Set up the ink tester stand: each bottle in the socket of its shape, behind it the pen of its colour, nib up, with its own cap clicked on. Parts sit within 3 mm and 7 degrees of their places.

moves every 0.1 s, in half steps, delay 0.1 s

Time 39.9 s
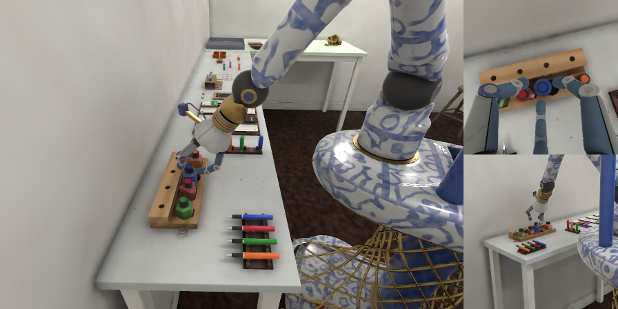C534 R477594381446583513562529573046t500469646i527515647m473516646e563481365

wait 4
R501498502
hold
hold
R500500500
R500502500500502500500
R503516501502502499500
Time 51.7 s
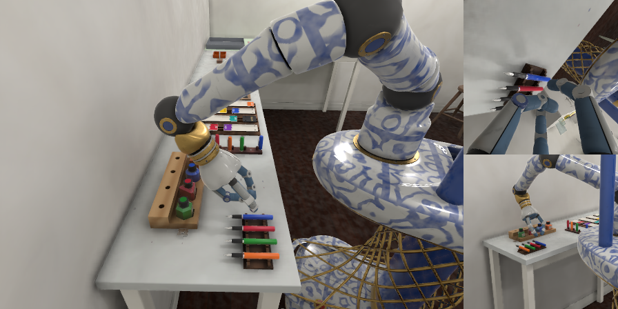C534 R512600352558582495582442503026t500520620i519510646m482511646e546510348

R501532497498502501500t500500496
R501540496t500501496
R499542498
R500534500
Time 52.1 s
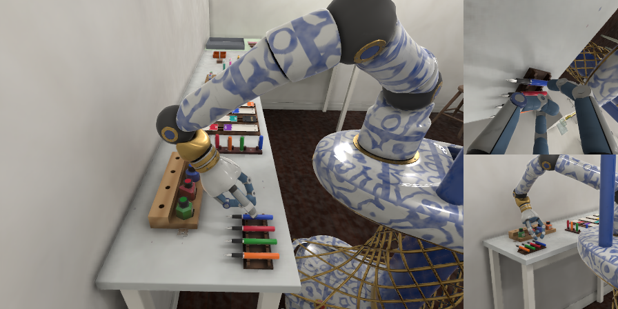C534 R512606352558581493582442503026t500520616i519510646m482511646e544512348

R500522500498500501500
R500510500t500500501
R500502500
hold
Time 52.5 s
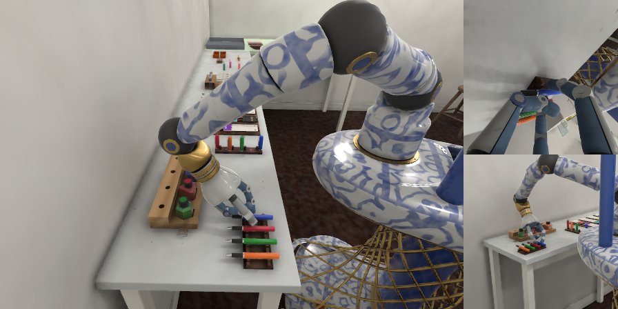C534 R512611351558581493582442503026t500521615i519510646m482511646e543516348

Rt500500501
Rt500500502i493497500m507496500
Rt500500502
Rt500499503i494497500
Rt500499503
Rt500499503
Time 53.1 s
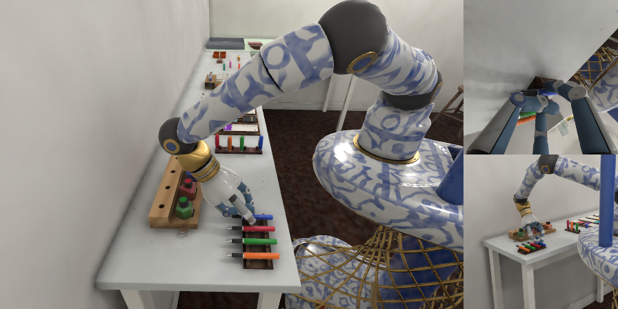C534 R512611351557582493582443503018t500521618i513508647m487508647e543515347

Ri497498499m502498500
Ri496497499m503498499
Ri495497498m504497499
hold
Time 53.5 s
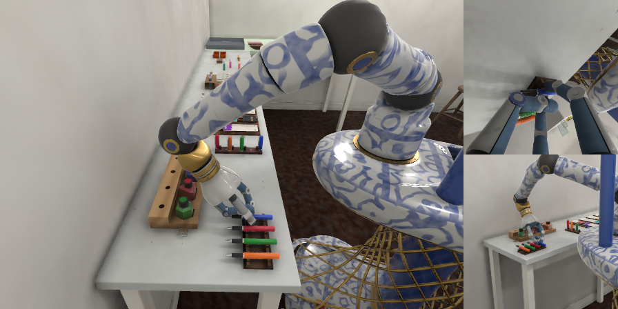C534 R512611351558582493582443503016t500520621i512507647m487507647e543515347

Ri495498498m505498498
hold
hold
R500486500
R500472500502500499500
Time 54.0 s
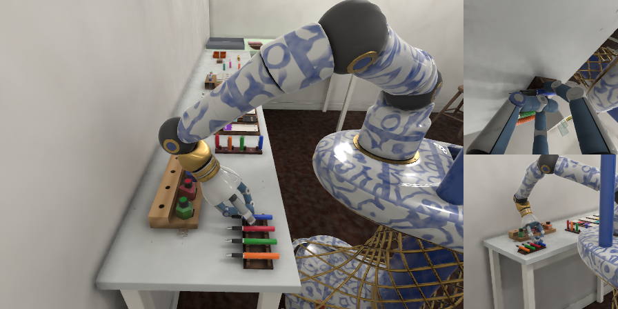C534 R512611351558581493582443503015t500520621i512506647m488506647e543515347

R500468500511500503500
R499474498520502504500e526496469
R499480498529502506500e537526438
R500484500533502506500e546554419
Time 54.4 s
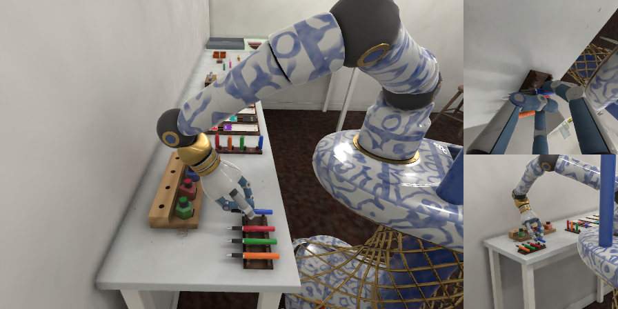C534 R512606352556583498583444498015t500520621i512505647m488506647e546513345

R500486500533502506500e549576415
R498484501533502506500e547588424
R496484501530500507500e538592440
R498486501525500505500e527580460
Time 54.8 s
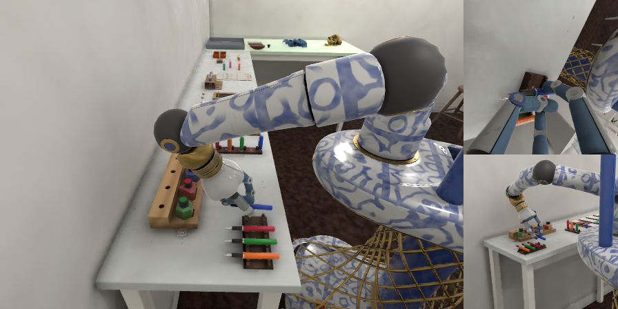C534 R512602352552584517585450484015t500520621i512505647m488506647e555526329

R498492501515500502500e513550481
hold
hold
hold
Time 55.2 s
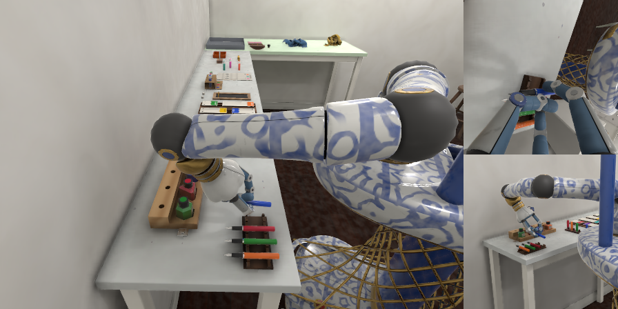C534 R511600352550583527587455479015t500520621i512505647m488505647e559537324

R487458511500500506500
R473422521499498517500
R465432530496496526500
R462468533496494535500
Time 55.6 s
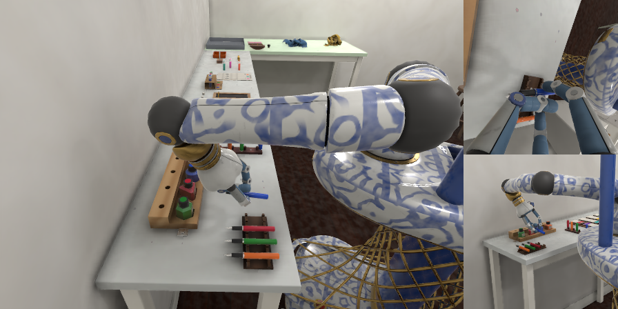C534 R508593354545585526589459479015t500520621i512505647m488505647e560532324

R460488534497494537500e526486488
R460490534497494539500e527488487
R460490534496494541500e526488488
R461490535496494541500e526490488
